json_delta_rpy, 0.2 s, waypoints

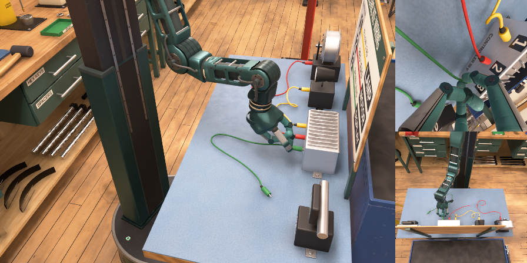R 524 -4 53, 56 16 -81, 78 24 58, 17, tips 0 29 107, 9 5 148, -9 5 148. Base. Camera 772 -784 779, -45 63 -64, 84 54 -6

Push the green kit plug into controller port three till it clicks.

{"arm": {"position": {"x": -1.3, "y": 0.1, "z": 0.2}, "rotation": {"roll": 0.0, "pitch": 0.0, "yaw": 0.1}, "grip": 0.02, "thumb": {"thumb_x": 0.0, "thumb_y": 0.0, "thumb_z": -2.5}, "index": {"index_x": -13.1, "index_y": -7.5, "index_z": -9.5}, "middle": {"middle_x": 13.5, "middle_y": -7.7, "middle_z": -9.6}}}
